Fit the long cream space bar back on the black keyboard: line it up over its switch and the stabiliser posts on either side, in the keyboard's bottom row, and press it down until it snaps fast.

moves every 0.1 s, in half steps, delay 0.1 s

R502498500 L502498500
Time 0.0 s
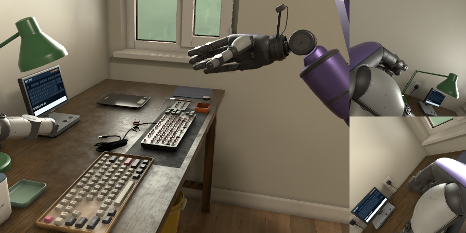C520 R526564569409532475474504597168t526482716i537682718m507683719r478684713l451681680e676622498 L426552388513519597597516484168t526518716i537318718m507317719r478316713l451319680e522623250

L502496500
R504500499 L504492499e490490502
Re487494504 L504486499e489482498
Re488490500 L504482499e489476498
Re487486498 L502478500e491472497
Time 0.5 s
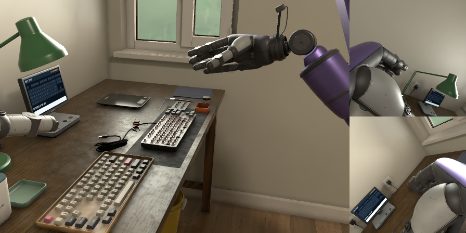C520 R526564569409532474474504597168t526482716i537682718m507683719r478684713l451681680e676621497 L427550388513519597597516484168t526518716i537318718m507317719r478316713l451319680e522622250

R502502500e489484494 L502474500e492468499
Re488480490 L504468497e492462499
Re488478488 L504466497e492460499
Re488476488 L502462500e490456500
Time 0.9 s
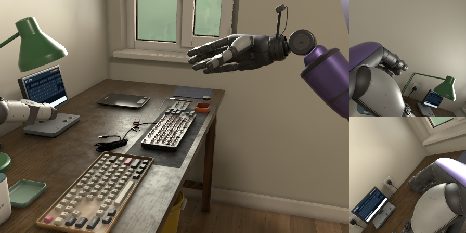C520 R526564569409532474474504596168t526482716i537682718m507683719r478684713l451681680e677616491 L427544388513519597597516484168t526518716i537318718m507317719r478316713l451319680e522613248

Re487474486 L502462500e490454500
Re487472486 L502458500e492452501
Re487470486 L504456499e490452502
Re485472486 L504456499e490452502
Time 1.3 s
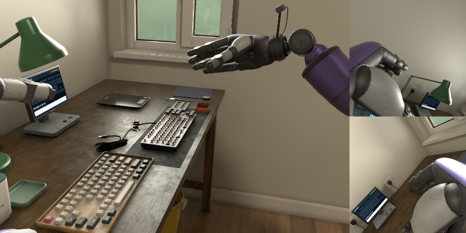C520 R526564569409532474474503596168t526482716i537682718m507683719r478684713l451681680e678611486 L426536388513519597597516484168t526518716i537318718m507317719r478316713l451319680e522606247

Re483472487 L502456500e490452502
Re484470489 L502456498e490450502
Re484470489 L504456497e490450502
Re484470489 L504458499e490452502
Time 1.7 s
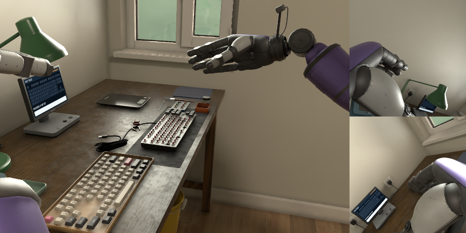C520 R526564569409532474474503596168t526482716i537682718m507683719r478684713l451681680e680601479 L426525388513519597597516484168t526518716i537318718m507317719r478316713l451319680e521593245

Re484470491 L502462502e492454503
Re482472493 L502464500e492456503
Re481476495 L502466500e491460504
R504498499e479482498 L502470500e489466504
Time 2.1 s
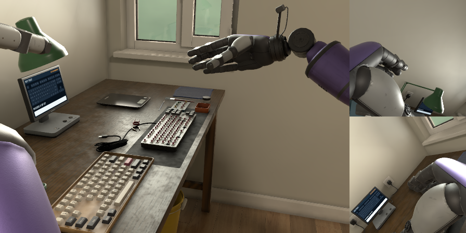C520 R526564569409532474474503596168t526482716i537682718m507683719r478684713l451681680e681595475 L426518388513519597597516484168t526518716i537318718m507317719r478316713l451319680e522586244

Re480486502 L502474500e489470504
Re480490504 L502478498e489474504
L504482497e489480504
L504488499e489484504
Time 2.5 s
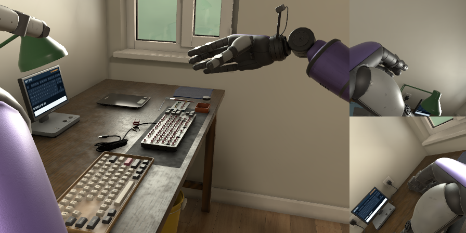C520 R526564569409532474474504597168t526482716i537682718m507683719r478684713l451681680e681590473 L426513388513519597597516484168t526518716i537318718m507317719r478316713l451319680e521580244

hold
hold
hold
hold
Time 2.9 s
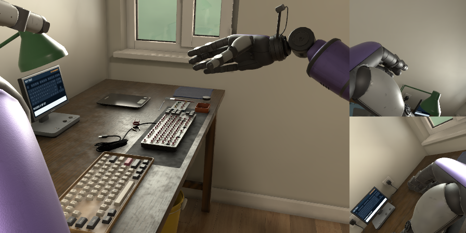C520 R526564569409532475474504597168t526482716i537682718m507683719r478684713l451681680e681589472 L426512388513520597597516484168t526518716i537318718m507317719r478316713l451319680e521579243

hold
Ri498500500m500483500r500494501
Ri494500500m500439486r499460498l502478509
Ri491500499m502405447r502401464l508426505
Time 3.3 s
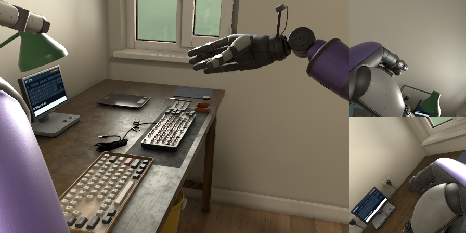C520 R526564569409532475474504597168t526482716i536682718m507671719r478679713l451680680e681589472 L426512388513519597597516484168t526518716i537318718m507317719r478316713l451319680e521579243

Ri492500499m504419421r504399421l513393465
Rm503460437r504439415l509418420
Rm502490470r502485449l504468429
R502498500m501498489r501499485l499500461
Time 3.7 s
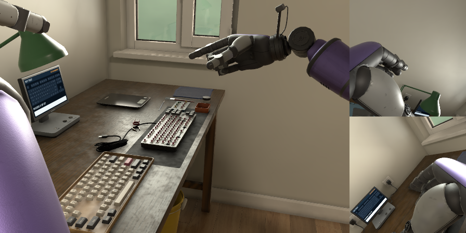C520 R526564569409533475474504597121t526481716i526682717m511576638r482569625l462566617e681589472 L426512388513519597597516484168t526518716i537318718m507317719r478316713l451319680e521579243

Rm500500492r501500496l501501492
Rr501500496l501500497
R501500494502498500500t500505501i500488502r500501493l501500497
R494504477505494495500t500512501i500481502
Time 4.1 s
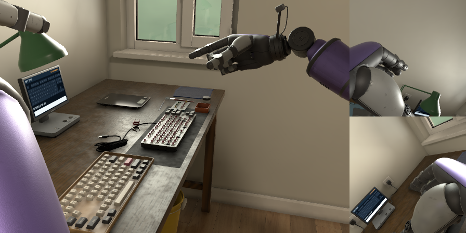C520 R526564568409533474474503596118t526483717i526678718m511576630r483569619l463568607e681589472 L426512388513519597597516484168t526518716i537318718m507317719r478316713l451319680e521579243

R484508456510490490500t500513501i500483501
R476512433518484487500t500513500i500488500
R469514418521480482500t500513500i500488500
R468516412521478480500t500513500i500487500
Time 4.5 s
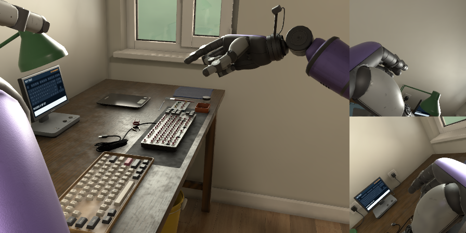C520 R521567557415543470465496594093t527498718i526659719m511576630r483570616l463568605e684587474 L426512388513519597597516484168t526518716i537318718m507317719r478316713l451319680e521579243

R468518412519478480500t500513500i500488500
R468520412519476482500t500512500i500488500
R466520413521476482500t500512500i500488500
R466520413521476480500t500511500i500488500
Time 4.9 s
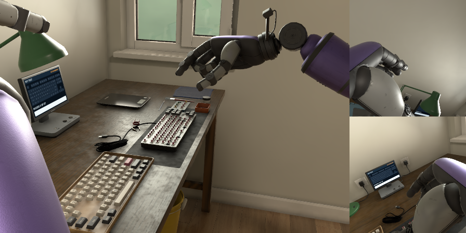C520 R514573534430563466448487584065t527517718i526640719m511576630r483570616l463568605e685585480 L426512388513519597597516484168t526518716i537318718m507317719r478316713l451319680e521579243

R466522413519476480500t500511500i500488495
R466524413519476480500t500510500i500493497
R466526413519474480500t500510500i500495494
R466526413519474482500t500510493
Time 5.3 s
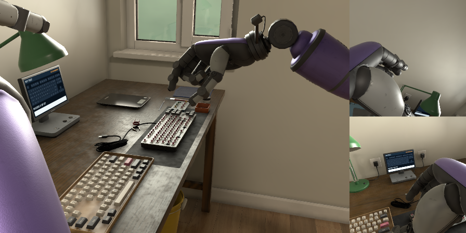C520 R507579517444576468435484574048t527528718i527629716m511576630r483570616l463568605e680585486 L426512388512519597597516484168t526518716i537318718m507317719r478316713l451319680e521579243

R467528410519476482500t500498500m500500499r500501498l500500499
R467530410519476480500t500496501i500499499m500500498l501500498
R466534413519476480500t500501498i499500500m501500500r500501500l501500500
R464536415519474480500t500505501i500499500m501500500r499500500l501500500
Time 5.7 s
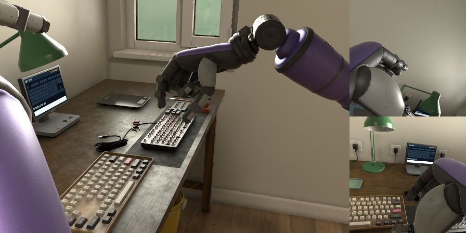C520 R501587498462589474421484559045t527529717i527626712m511576629r483571614l463568604e669586496 L426512388512519597598516484168t526518716i537318718m507317719r478316713l451319680e521579243

R466540415517474481500t500504501m500500499r500500499l500500499
R466542415517476481500t500502498i500499500m499500501r500500501l500500501
R468546414517476481500t500501499m499500500r500500499l500500499
R469548416517474481500m500500499
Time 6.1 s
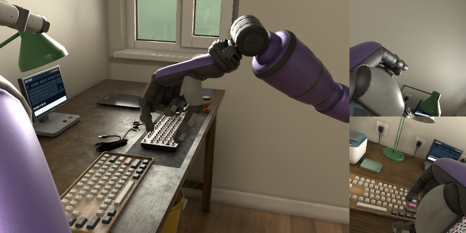C520 R494599478482597486410490541039t527536714i526626712m511576629r483570615l463568604e644589503 L426512388512519597598516485168t526518716i537318718m507317719r478316713l451319680e521579243

R469552420517476483500m500500498r500500498l501500498
R471550428516478485500m500500498
R477544439512480486500
R484534458506486491500r500500499
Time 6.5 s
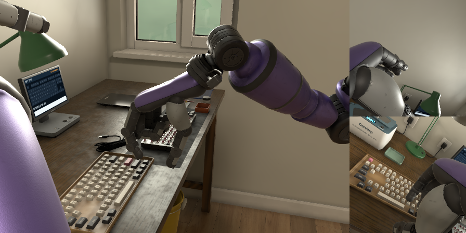C520 R489609464496600498404496527039t527535716i526626712m511576627r483570613l463568602e629591502 L426512388512519597598516484168t526518716i537318718m507317719r478316713l451319680e521579243

R491524471503490495500
R497510486
Rl500501499
hold
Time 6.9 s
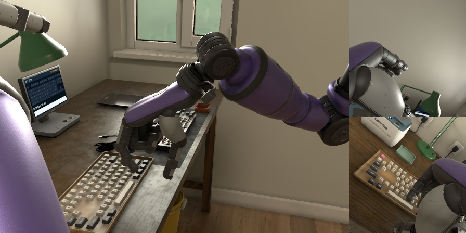C520 R487613460500600502402500522039t527535716i526626712m511576627r483570613l463569602e622591500 L426512388513519597597516484168t526518716i537318718m507317719r478316713l451319680e521579243

R502500502
hold
hold
R504498497
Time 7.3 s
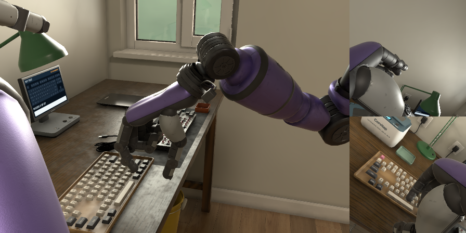C520 R487614460500600501402500521039t526535716i526626712m511576627r483570612l463569601e623591500 L426512388513519597597516484168t526518716i537318718m507317719r478316713l451319680e521579243

hold
hold
R500502500
R489516506
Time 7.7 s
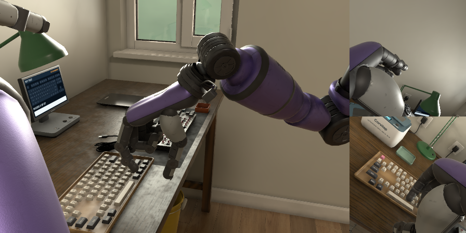C520 R487614459499600500402499522039t526535716i526626712m511576627r483570612l463569601e623591500 L426512388513519597597516484168t526518716i537318718m507317719r478316713l451319680e521579243

R478534512
R476542513
R479544510498502500500 L502498500
R489538506
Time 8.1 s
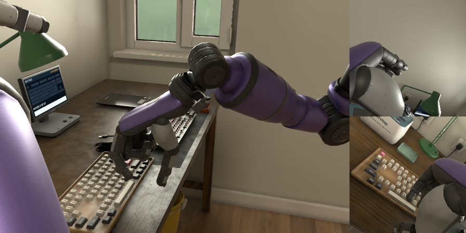C520 R483622462501600500402501521039t526535716i526626712m511576627r483570612l463569601e622591500 L426512388513519597598516484168t526518716i537318718m507317719r478316713l451319680e521579243

R494528503
R500514500
hold
hold
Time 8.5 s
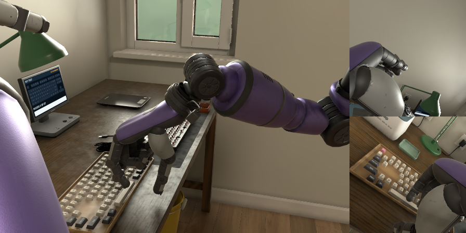C520 R481627462501600500402501522039t526535716i526626712m511576627r483570612l463569601e623592499 L426512388513519597597516484168t526518716i537318718m507317719r478316713l451319680e521579243

hold
R502500500
R502502502
R502504502
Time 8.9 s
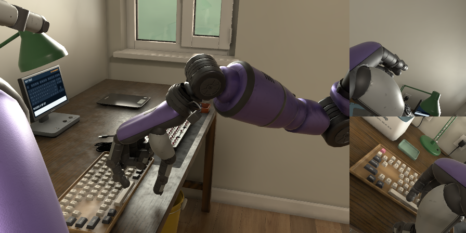C520 R481627462500600500403500522039t527535716i526626712m511576627r483570612l463569601e624592499 L426512388513519597597516484168t526518716i537318718m507317719r478316713l451319680e521579243

R502504500
R502504500
R502504500
R502504500
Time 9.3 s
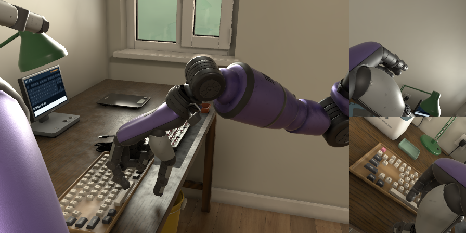C520 R481628463500600500403500522039t526535716i526626712m511576627r483570612l463569601e624592499 L426512388513519597597516484168t526518716i537318718m507317719r478316713l451319680e521579243

R502504500
R502504500
R502504500
R502506500
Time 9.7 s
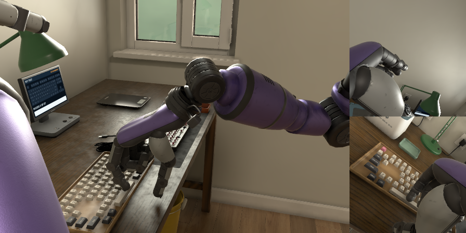C520 R481629463500600500403500522039t526535716i526625712m511576627r483570612l463569601e625592498 L426512388513519597597516484168t526518716i537318718m507317719r478316713l451319680e521579243

R502498500i500501500
hold
hold
hold
